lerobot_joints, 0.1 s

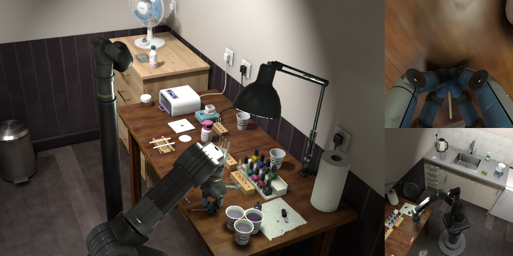R joints -47 49 39 90 144 -54 36, 165 521 15, 0 0 -100, -47 -88 0, 0, tips 0 -7 146, 6 -1 146, -1 7 146, -8 0 146. Camera 457 -700 1171, -26 81 -53, 94 33 4
{"j1.pos": -46.5, "j2.pos": 48.9, "j3.pos": 39.0, "j4.pos": 90.3, "j5.pos": 143.9, "j6.pos": -53.8, "j7.pos": 35.8, "grip.pos": 0, "thumb_x.pos": 0.0, "thumb_y.pos": -7.2, "thumb_z.pos": 146.0, "index_x.pos": 6.4, "index_y.pos": -1.3, "index_z.pos": 146.3, "middle_x.pos": -0.5, "middle_y.pos": 7.1, "middle_z.pos": 145.8, "ring_x.pos": -7.8, "ring_y.pos": 0.3, "ring_z.pos": 146.1}

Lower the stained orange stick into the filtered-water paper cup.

{"j1.pos": -46.4, "j2.pos": 48.6, "j3.pos": 39.3, "j4.pos": 90.3, "j5.pos": 144.1, "j6.pos": -54.0, "j7.pos": 35.6, "grip.pos": 0, "thumb_x.pos": 0.0, "thumb_y.pos": 13.0, "thumb_z.pos": 132.5, "index_x.pos": -22.9, "index_y.pos": -0.2, "index_z.pos": 123.8, "middle_x.pos": 1.5, "middle_y.pos": -21.9, "middle_z.pos": 124.3, "ring_x.pos": 22.5, "ring_y.pos": -2.0, "ring_z.pos": 123.8}
